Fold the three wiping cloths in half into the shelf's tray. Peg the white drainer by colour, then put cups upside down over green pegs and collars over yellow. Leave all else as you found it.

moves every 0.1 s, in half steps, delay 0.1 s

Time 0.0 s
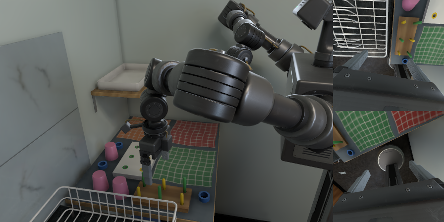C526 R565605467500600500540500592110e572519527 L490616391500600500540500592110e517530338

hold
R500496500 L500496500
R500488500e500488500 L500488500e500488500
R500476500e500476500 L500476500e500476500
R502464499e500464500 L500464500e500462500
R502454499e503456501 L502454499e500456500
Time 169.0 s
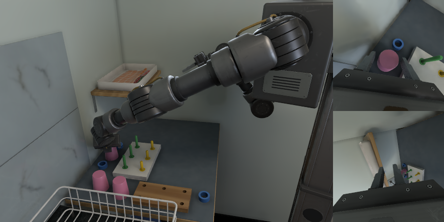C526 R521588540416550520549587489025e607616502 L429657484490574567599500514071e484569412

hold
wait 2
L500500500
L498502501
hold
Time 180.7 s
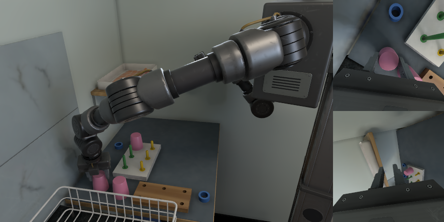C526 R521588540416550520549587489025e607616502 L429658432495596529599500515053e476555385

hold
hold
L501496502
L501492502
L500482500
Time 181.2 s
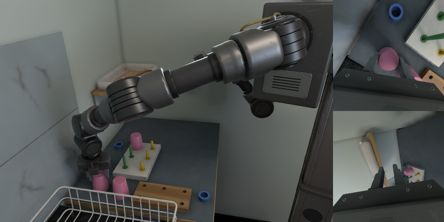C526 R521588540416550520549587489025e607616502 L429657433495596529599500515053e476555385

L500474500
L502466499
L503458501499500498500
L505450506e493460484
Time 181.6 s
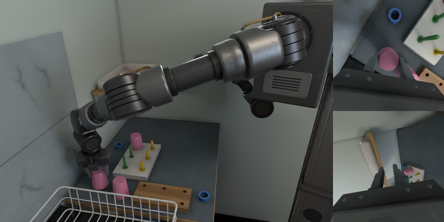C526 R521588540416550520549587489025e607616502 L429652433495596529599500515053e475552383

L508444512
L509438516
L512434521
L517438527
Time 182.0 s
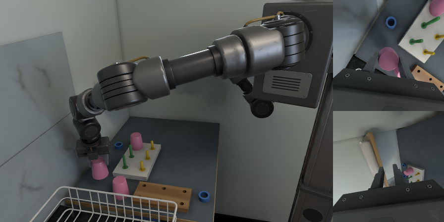C526 R521588540416550520549587489025e607616502 L430641435496596529599500515053e474544379

L525448539
L534466555
L540484568
L545496574
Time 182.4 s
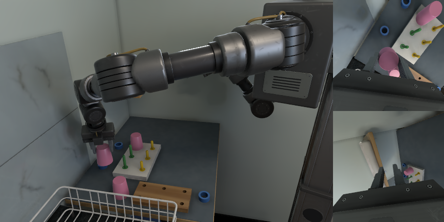C526 R521588540416550520549587489025e607616502 L436632443496596529599500515053e473539379

L546500576e495502546
L547500575e498500545
L545498574e498502549
L545500570e500506548
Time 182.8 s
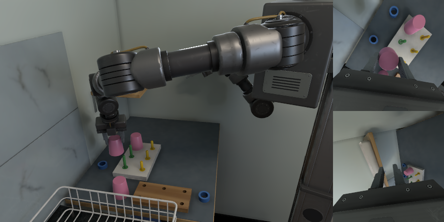C526 R521588540416550520549587489025e607616502 L444631458496596529599500515053e472539387

L541502565
L539500561
L533502553
L524512538
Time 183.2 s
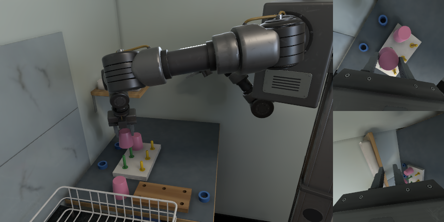C526 R521588540416550520549587489025e607616502 L452632471496596528599500515053e472540397

L513526523
L507536510
L501542502
L500542500
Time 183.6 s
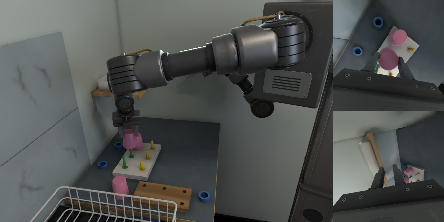C526 R521588540416550520549587489025e607616502 L455637475496596528599500515053e473544402

L500540500
L502538499
L502536499
L500534500
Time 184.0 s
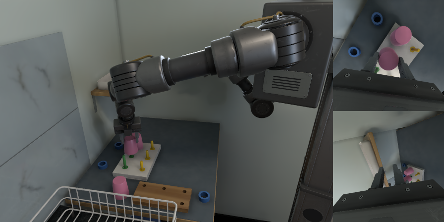C526 R521588540416550520549587489025e607616502 L455644475496596529599500515053e475549404

L500528500
L500520500
L500512500
hold
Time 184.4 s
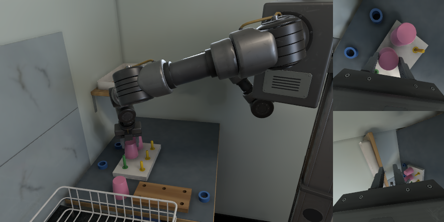C526 R521588540416550520549587489025e607616502 L455650475496596529599500515053e476553405

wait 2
L500500500
L500502500
L500504500
L502504499
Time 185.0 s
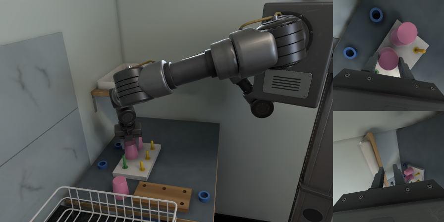C526 R521588540416550520549587489025e607616502 L455651475496596529599500515053e476553405

L502504499
L500504500e499496503
L500504500
L501504502
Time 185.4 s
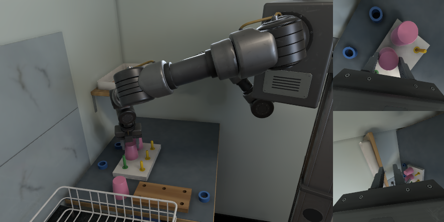C526 R521588540416550520549587489025e607616502 L455652475496596529599500515053e476554405

L501506502
L500500500
hold
hold
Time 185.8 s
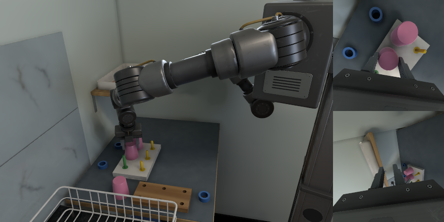C526 R521588540416550520549587489025e607617502 L455652475496596529599500515053e476553406

hold
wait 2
L500500500500500500513
hold
hold
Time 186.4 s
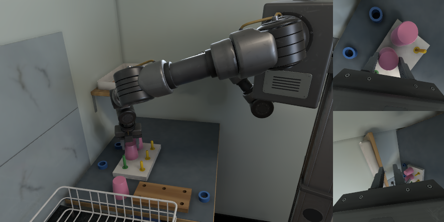C526 R521588540416550520549587489025e607617502 L455652475496596529599500515053e476553406

hold
hold
hold
L502494499
L501488497
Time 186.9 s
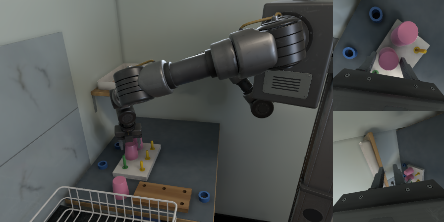C526 R521588540416550520549587489025e607617502 L455652475496596529599500515066e476553406

L500476496
L501466493
L500456487
L501454478500500500503
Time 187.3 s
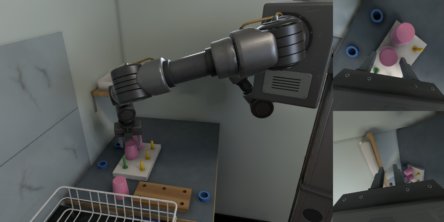C526 R521588540416550520549587489025e607617502 L455647474496596529599500515066e475551404

L496460458
L496472438
L493488417493506499500
L492498405487512500500e496476447
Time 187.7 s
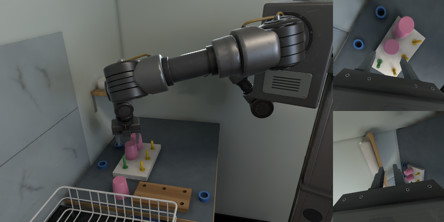C526 R521588540416550520549587489025e607617502 L454640465495596528599500515069e473546394

L491508394482516499500e497478455
L492512391481518498500e500478452
L491510392481516498500
L492512396482516499500
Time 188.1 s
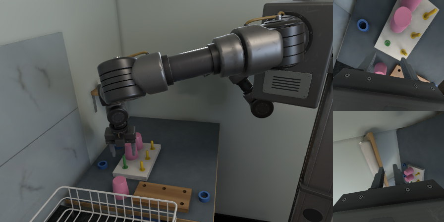C526 R521588540416550520549587489025e607617502 L453641444499598518600501504069e473542384

L492514409485514500500
L494520424487512500500
L496532443491506500500
L497542460
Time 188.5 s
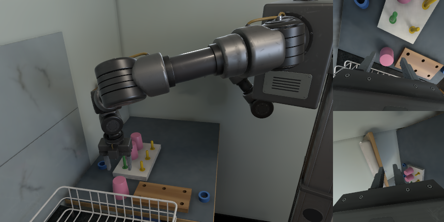C526 R521588540416550520549587489025e608617503 L451644427500600508600500495069e473541377

L498544477
L498540486
L499536494
L500532500
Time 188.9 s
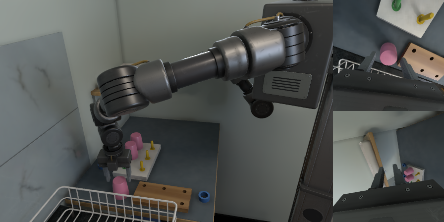C526 R521588540416550520549587489025e608617503 L451653422500600507600500495069e475545375

L501526502
L500518500
hold
hold
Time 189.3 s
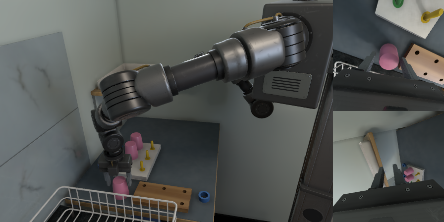C526 R521588540416550520549587489025e608617503 L451657423500600507600500495069e475549377

hold
hold
L501500502
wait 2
L501500502
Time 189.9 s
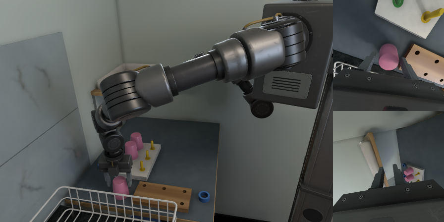C526 R521588540416550520549587489025e608617503 L451658423500600507600500495069e475549377

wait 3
L500498500500502500495
hold
L502500499500500500500
L502500499500500500495
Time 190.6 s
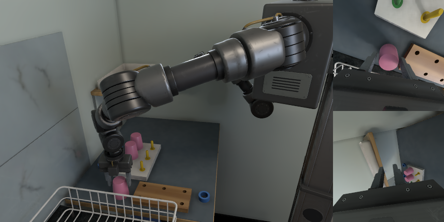C526 R521588540416550520549587489025e608617503 L451658423500600507600500494064e475549377

hold
L500500500500500500495
L500500500
L501500502500500500495
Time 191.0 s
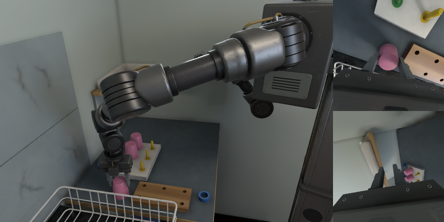C526 R521588540416550520549587489025e608617503 L451658423500600507600500494054e475549377

hold
hold
hold
L500500500500500500495
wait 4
L499498498
hold
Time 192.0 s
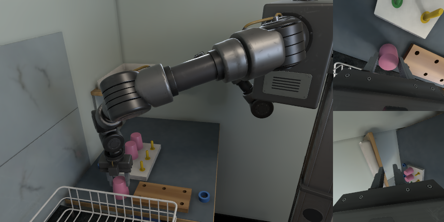C526 R521588540416550520549587489025e608617503 L451658423500600507600500494052e475549377

hold
hold
L500496500
L502492499
L500482500e496484500
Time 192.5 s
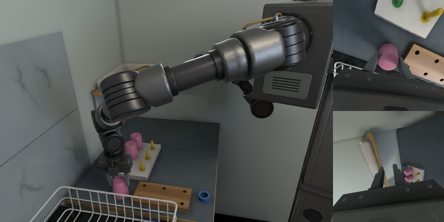C526 R521588540416550520549587489025e608617503 L451658423500600507600500494052e475549377

L502474499
L501466502
L502458504499498498500
L500450509
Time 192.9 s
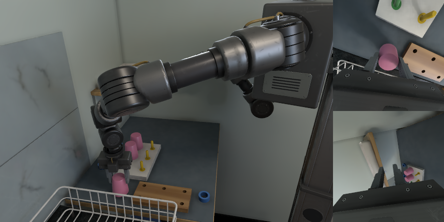C526 R521588540416550520549587489025e607617503 L451653423500600507600501494052e475545375

L500444513
L499438518
L499434522
L500438533
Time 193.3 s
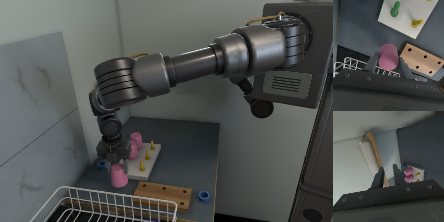C526 R521588540416550520549587489025e607617503 L451642425500600507600500495052e474539374

L501450546
L501468565e490480555
L499484580
L501496583
